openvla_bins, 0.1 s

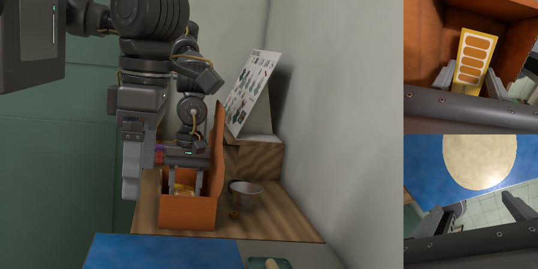R -82 51 532, -10 97 23, -2 23 -97, 110. L -44 146 1006, -9 99 13, -99 -8 -10, 55. Base. Camera 1259, 9 -97 -23

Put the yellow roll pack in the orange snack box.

128 128 128 128 128 128 255 128 132 129 128 128 128 104 128 128 128
